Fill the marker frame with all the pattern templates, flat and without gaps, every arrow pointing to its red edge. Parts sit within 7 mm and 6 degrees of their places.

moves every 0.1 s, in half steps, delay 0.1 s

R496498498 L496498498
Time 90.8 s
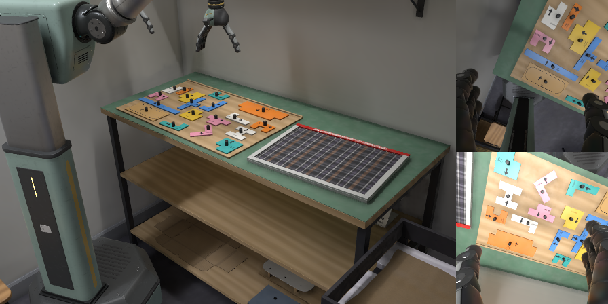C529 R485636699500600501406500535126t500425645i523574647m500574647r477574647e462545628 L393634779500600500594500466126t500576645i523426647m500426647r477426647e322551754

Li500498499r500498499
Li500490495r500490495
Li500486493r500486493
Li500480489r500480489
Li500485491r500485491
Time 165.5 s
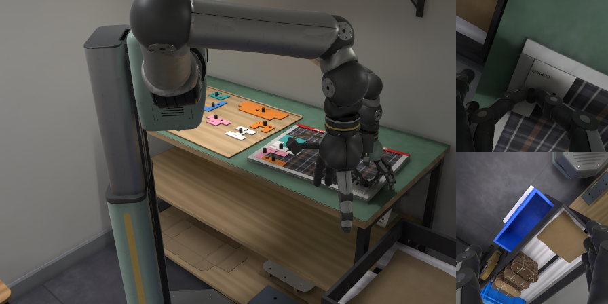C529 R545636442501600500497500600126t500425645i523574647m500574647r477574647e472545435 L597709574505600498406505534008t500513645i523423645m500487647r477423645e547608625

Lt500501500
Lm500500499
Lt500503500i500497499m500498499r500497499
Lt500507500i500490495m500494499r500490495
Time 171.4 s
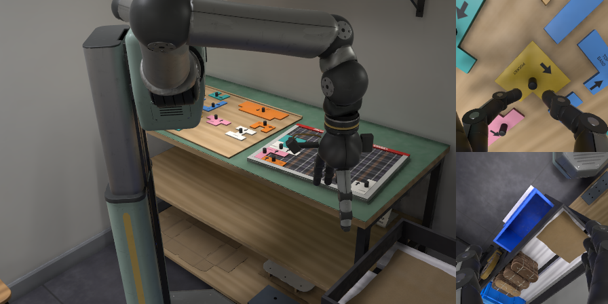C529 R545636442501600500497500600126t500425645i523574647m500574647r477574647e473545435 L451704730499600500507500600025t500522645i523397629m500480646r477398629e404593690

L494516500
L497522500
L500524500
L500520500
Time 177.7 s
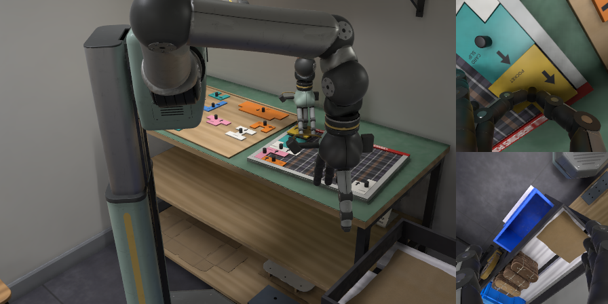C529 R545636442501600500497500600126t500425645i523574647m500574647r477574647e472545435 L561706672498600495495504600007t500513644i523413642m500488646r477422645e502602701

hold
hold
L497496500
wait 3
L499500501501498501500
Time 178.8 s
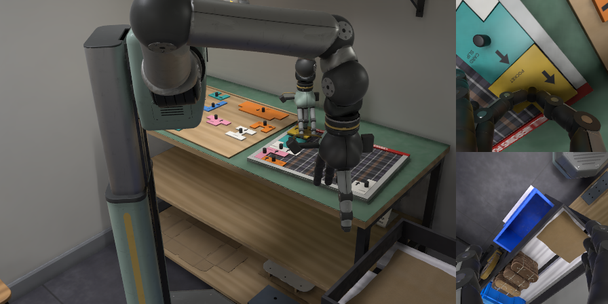C529 R545636442501600500497500600126t500425645i523574647m500574647r477574647e472545435 L561707672497600496493504600007t500513644i523413642m500488646r477422645e502602700

L499506501
L497506500
L499506499
L497504500
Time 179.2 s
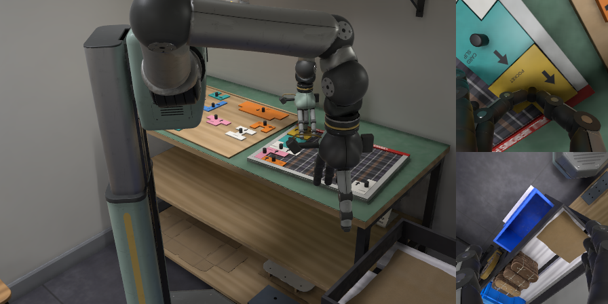C529 R545636442501600500497500600126t500425645i523574647m500574647r477574647e472545435 L561708672497600496493504600007t500513644i523413642m500488646r477422645e503603700

L496502501
L496502501
L497502500
L497502500
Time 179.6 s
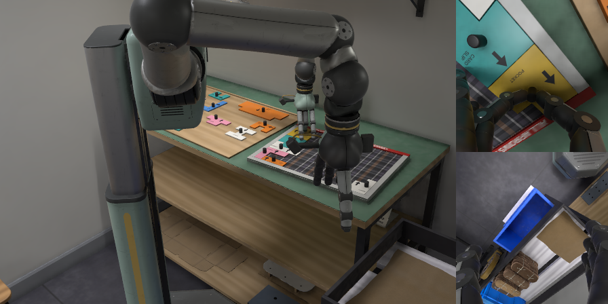C529 R545636442501600500497500600126t500425645i523574647m500574647r477574647e472545435 L561710672497600496493504600007t500513644i523413642m500488646r477422645e503603700

L497500500
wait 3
Lt500485494m500525487
Lt500495498i500499500m500509496
Lt500501500m500500501
Lm500499500
Lt500501500
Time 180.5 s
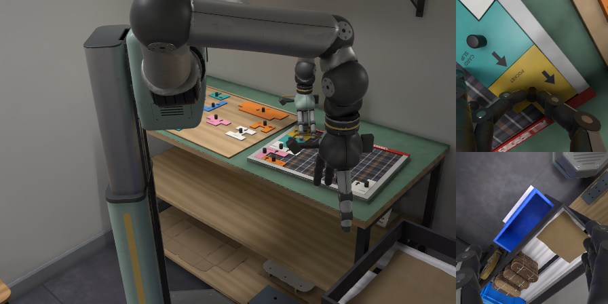C529 R545636442501600500497500600126t500425645i523574647m500574647r477574647e472545435 L561710672497600496493504600010t500514644i523413642m500487646r477422645e503603700

Lm500500499
Lt500503500m500498500
Lt500506500i500495497m500494500r500492496
Lt500508500i500490493m500493500r500486492
Lt500505501i500490493m500495500r500484491
Li500490492m500498500r500485490
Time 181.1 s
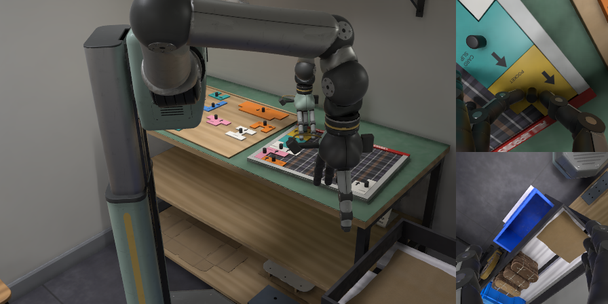C529 R545636442501600500497500600126t500425645i523574647m500574647r477574647e472545435 L561710672497600496493504600021t500520644i523408638m500482646r477416642e503603700

Li500495496r500488491
L497494500i500495496r500492493
L497472500i500497497r500495495
L496450501
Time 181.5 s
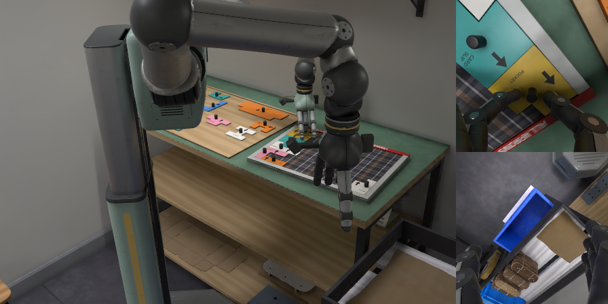C529 R545636442501600500497500600126t500425645i523574647m500574647r477574647e472545435 L561709672497600496493504600025t500522645i523400632m500479646r477401632e503603700

L487456507500504500500i500497497r500498499
L471472513500506500500
L448488527500512500500
L426496538500516500500
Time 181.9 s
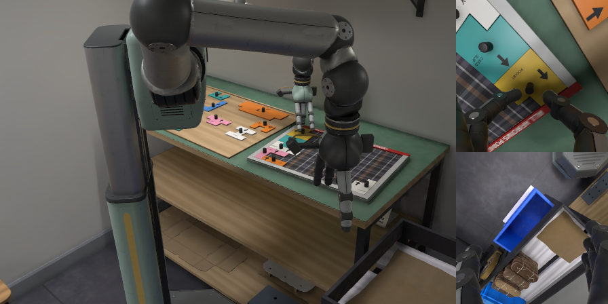C529 R545636442501600500497500600126t500425645i523574647m500574647r477574647e472545435 L558701674497600496495504600025t500522645i523400632m500479646r477397629e498600703

L405500549501520499500
L393498555501524499500
L387498558501524499500
L388500557501524499500
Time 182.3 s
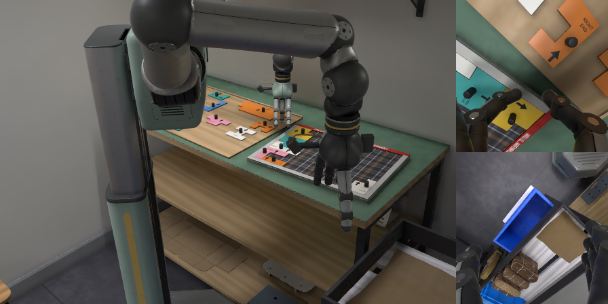C529 R545636442501600500497500600126t500425645i523574647m500574647r477574647e472545435 L539701684498600497510503599025t500522645i523400631m500479646r477398630e478599709

L388500557503526500500e383494501
L390498555503524500500e383498493
L388498557501524499500e377498484
L390500558501526499500e383492476
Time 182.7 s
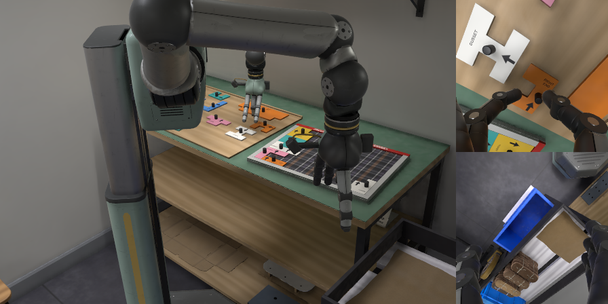C529 R545636442501600500497500600126t500425645i523574647m500574647r477574647e472545435 L514701697498600499529501596025t500522645i523400631m500479646r477398630e451598710

L387500558501526499500e390488469
L390500555501524499500e396486464
L403500549501522499500
L415502545501518499500
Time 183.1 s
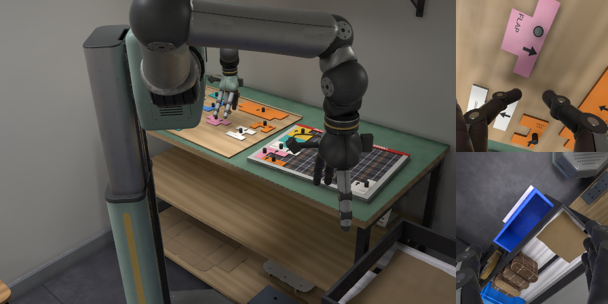C529 R545636442501600500497500600126t500425645i523574647m500574647r477574647e472545435 L490701709499600500546501589025t500522645i523400631m500479646r477398630e426596703

L440510533501512499500
L463518519500508500500
L483512508
L494504503
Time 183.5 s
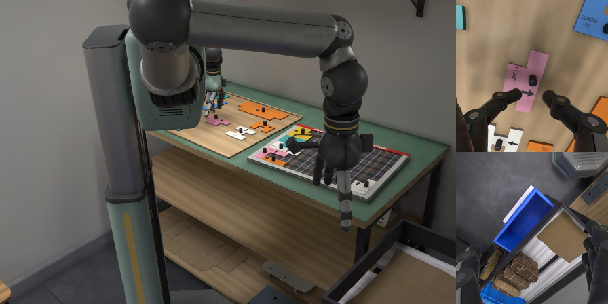C529 R545636442501600500497500600126t500425645i523574647m500574647r477574647e472545435 L476703716500600500555500583025t500522645i523400631m500479646r477398630e417593698

Le496506498
hold
hold
L499508499
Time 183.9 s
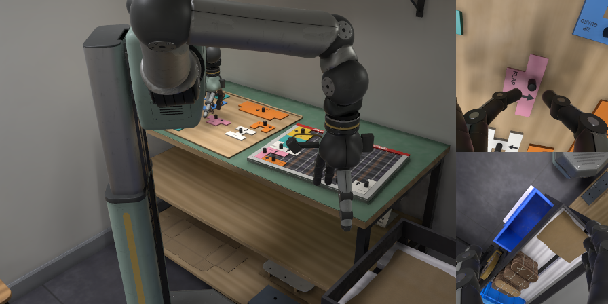C529 R545636442501600500497500600126t500425645i523574647m500574647r477574647e473544435 L476704717500600500556500583025t500522645i523400631m500479646r477398630e416593698

L499518499
L499524499
L499524499
L499520499
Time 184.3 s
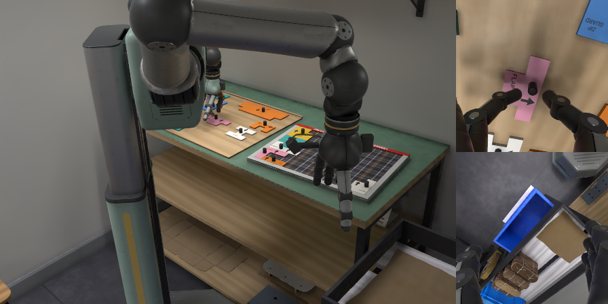C529 R545636442501600500497500600126t500425645i523574647m500574647r477574647e473545435 L476707716500600500556500583025t500522645i523400631m500479646r477398630e417594699

L500512500
L497504500
hold
hold
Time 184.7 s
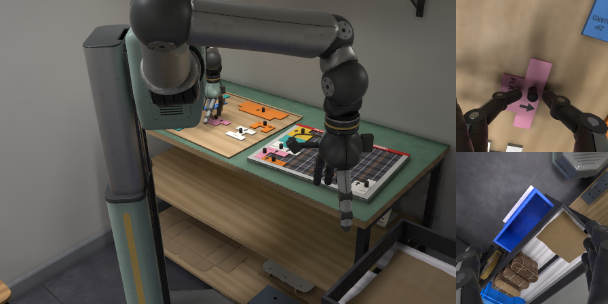C529 R545636442501600500497500600126t500425645i523574647m500574647r477574647e473544435 L476711716500600500556500583025t500522645i523400631m500479646r477398630e419595700

Lt500498500i500498498m500501500
Lt500495500m500504500
Lt500495500
Lt500495500i500497497m500504500
Lt500495500m500504500
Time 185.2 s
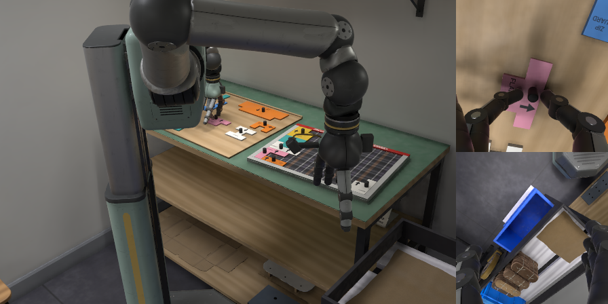C529 R545636442501600500497500600126t500425645i523574647m500574647r477574647e473544435 L475711716500600500556500583020t500519645i523401632m500482646r477398630e419595700

Lt500495500m500504500
Lt500495500m500504500
Lt500495500m500505500
Lt500495498i500497497m500507497
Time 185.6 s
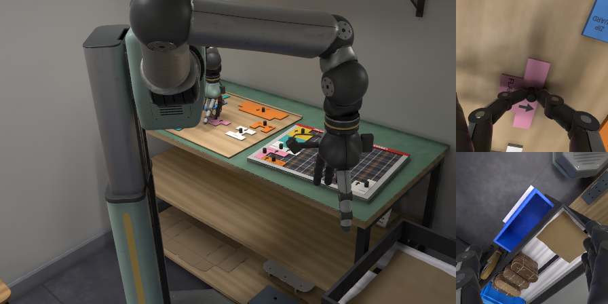C529 R545636442501600500497500600126t500425645i523574647m500574647r477574647e473544435 L475710716500600500556500583011t500514646i523401632m500486647r477398630e419595700

Lt500487494i500500499m500520491r500503502
Lt500480489i500503502m500531482r500506505
Lt500478488i500505504m500532481r500508507
Li500504503m500533481r500506505
L500492500i500503502r500505503
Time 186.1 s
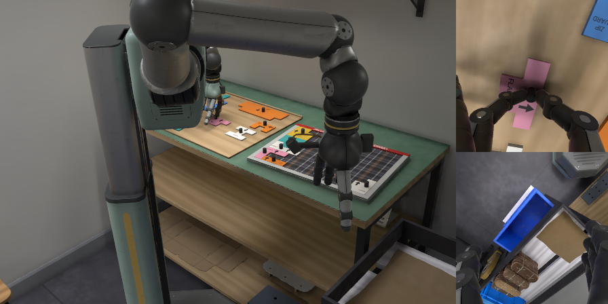C529 R545636442501600500497500600126t500425645i523574647m500574647r477574647e473544435 L475711716500600500556500583008t500512644i523407637m500487646r477405636e419595700

L500482500i500502501r500504503
L499470499e486498491
L496460498
L497456500
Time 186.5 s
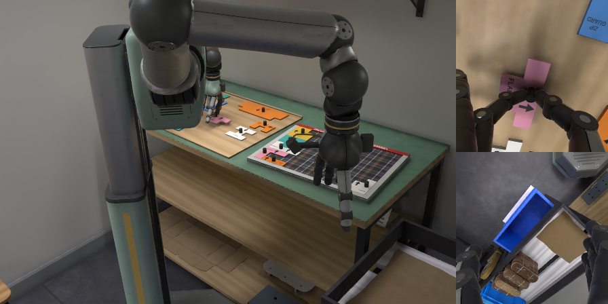C529 R545636442501600500497500600126t500425645i523574647m500574647r477574647e473545435 L476707717500600500556500583007t500512644i523414642m500487646r477412640e417594699

L497460500
L499478499i500496498r500501500
L499492499
hold
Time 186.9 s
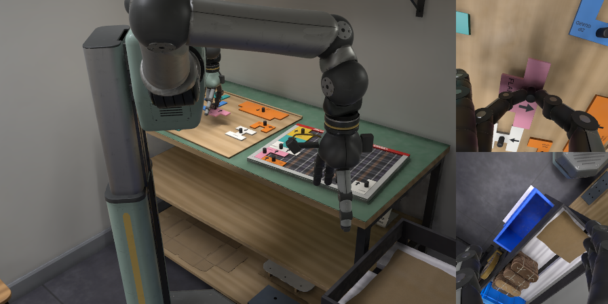C529 R545636442501600500497500600126t500425645i523574647m500574647r477574647e472545436 L475699716500600500556500583007t500512644i523415642m500487646r477411640e415592697

Lr500504502
Lr500506503
Li500501500r500506503
L506496497r500505503
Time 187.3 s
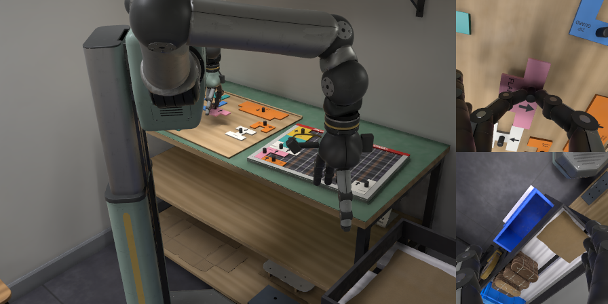C529 R545636442501600500497500600126t500425645i523574647m500574647r477574647e472545436 L476699716500600500556500583007t500512644i523411640m500487646r477416642e415592697

L519488491i500502501r500505502
L539488480i500505502
L563494468e547512527
L587498458499498501500i500505503e568522537
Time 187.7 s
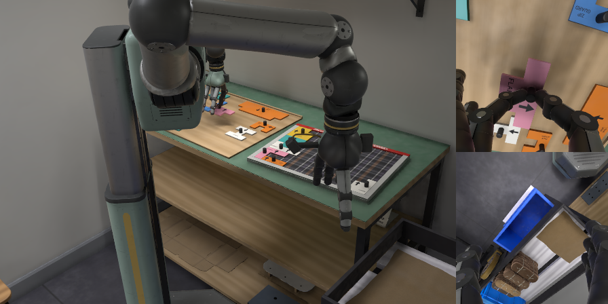C529 R545636442501600500497500600126t500425645i523574647m500574647r477574647e472545436 L482698713500600500556500583007t500512644i523416642m500487646r477422645e417592699

L603498451i500505503
L612498446499498501500
L613498445497498500500i500502501
L613498445497498500500
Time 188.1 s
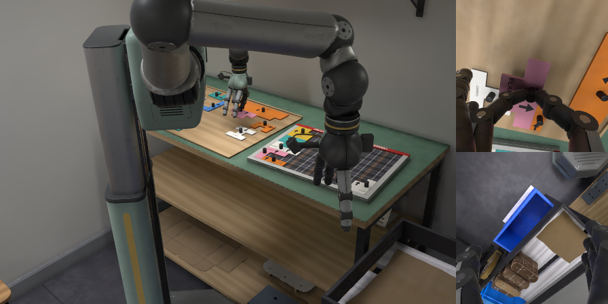C529 R545636442501600500497500600126t500425645i523574647m500574647r477574647e472545435 L505698703499600499554501584007t500512644i523421645m500487646r477422645e437595707

L613498445499498499500
L613498445500496500500
L614498446
L612498446499498499500
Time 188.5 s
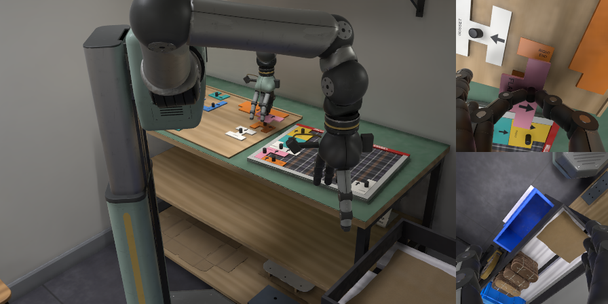C529 R545636442501600500497500600126t500425645i523574647m500574647r477574647e472545435 L531698691499600498552502585007t500512644i523421645m500487646r477422645e464598711

L613498445499498499500e624502476
L610498447499498499500
L606496452499498499500
L590498455
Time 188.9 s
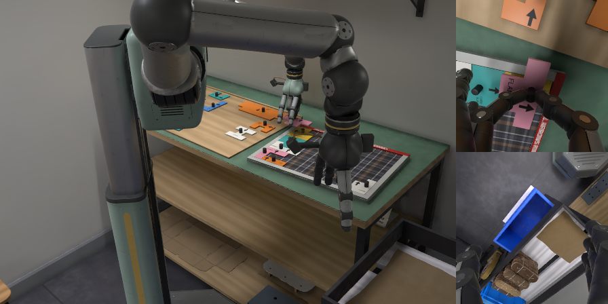C529 R546636442501600500497500600126t500425645i523574647m500574647r477574647e472545435 L556698679499600497551503586007t500512644i523421645m500487646r477422645e490599706

L577498462500498500500
L566498470
L551498476
L536504482499500499500
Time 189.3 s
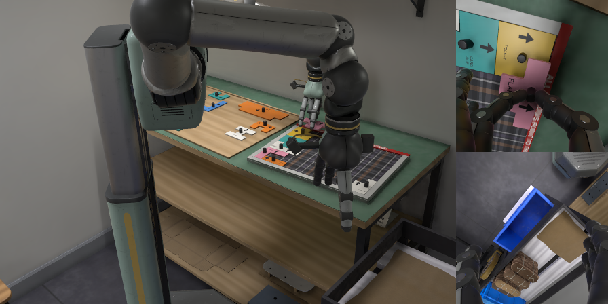C529 R546636442501600500497500600126t500425645i523574647m500574647r477574647e472545435 L573698671498600497550504587007t500512644i523421645m500487646r477422645e508600697

L523514489
L511522495
L501526499
L497528500e507506493
